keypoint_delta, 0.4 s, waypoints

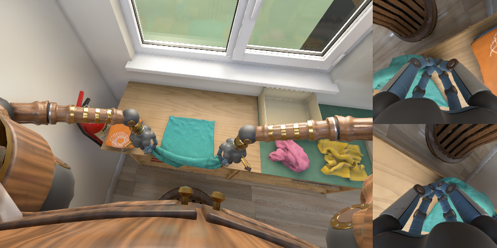R 213 917 261, -17 98 -11, -93 -13 34, 0, tips 0 -7 180, 11 0 182, 0 12 182, -11 1 180. L -214 917 331, 13 98 -15, -99 11 -11, 2, tips 0 9 180, 13 -2 180, 0 -12 179, -12 1 179. Base. Camera 1794, 0 88 47, 100 0 0

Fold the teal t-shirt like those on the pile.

R501502509500501506500501505t500529479i457500467m501456466r540499469 L501503508507501506498501505t500471480i460502470m500536472r536499472 B500500500
